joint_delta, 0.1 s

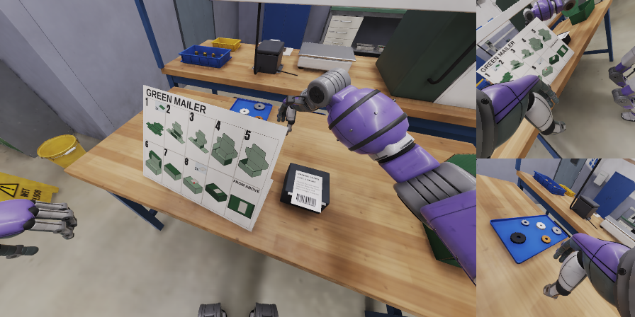R joints 83 35 -45 87 44 -72 32, 646 -168 106, 1 10 -100, 100 10 2, 61, tips 15 9 124, 21 84 125, 4 85 125, -13 85 122. L joints 75 127 -76 130 140 -41 -81, 249 371 134, 0 0 -100, -57 82 0, 42, tips 15 -18 124, 21 -75 125, 4 -75 126, -13 -76 122. Torso joints 401. Base. Head 0 50. Camera 173 0 477, 64 0 -77, 0 -100 0

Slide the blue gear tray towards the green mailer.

R532407480373433532532499t500499500i500500500m500500500r500500500 L501500499500501500499500t500500500i500501500m500501500r500501500 B500500500
